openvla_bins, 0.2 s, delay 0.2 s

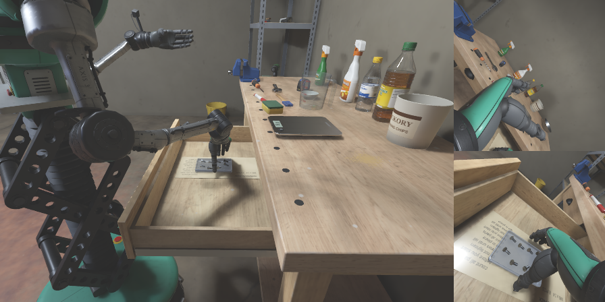R -43 37 871, -4 88 48, 0 -48 88, 96, tips 15 -12 123, 21 105 124, 4 106 125, -13 107 122, -28 103 103. L -193 -470 921, 68 24 -69, -73 28 -62, 96, tips 15 12 123, 21 -106 124, 4 -106 125, -13 -107 122, -28 -104 102. Camera 472, 1 -88 -47

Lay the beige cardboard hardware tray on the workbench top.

128 132 130 128 128 128 255 128 128 128 128 128 128 128 128 128 128 128 128 128 128 128 128 128 128 128 128 128 255 128 128 128 128 128 128 128 128 128 128 128 128 128 128 128
